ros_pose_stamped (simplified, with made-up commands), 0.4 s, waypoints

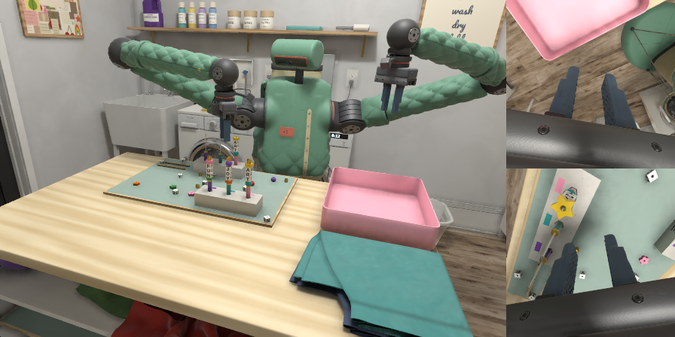R 485 -273 1026, 0 0 -100, 91 41 0, 32. L 519 244 1151, 0 0 -100, -83 -56 0, 27. Camera 1542 -135 1322, -93 -3 -36, -5 100 3
right_pose: {position: {x: 0.4846, y: -0.2732, z: 1.0258}, orientation: {x: -0.542, y: -0.840, z: -0.001, w: 0.001}}
right_gripper: {position: 0.0318}
left_pose: {position: {x: 0.5189, y: 0.2443, z: 1.1508}, orientation: {x: 0.884, y: -0.468, z: -0.001, w: 0.001}}
left_gripper: {position: 0.0273}

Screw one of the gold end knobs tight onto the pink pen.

right_pose: {position: {x: 0.5519, y: -0.3342, z: 0.9333}, orientation: {x: -0.332, y: -0.943, z: -0.001, w: -0.003}}
left_pose: {position: {x: 0.5189, y: 0.2441, z: 1.1510}, orientation: {x: 0.883, y: -0.469, z: 0.000, w: 0.001}}
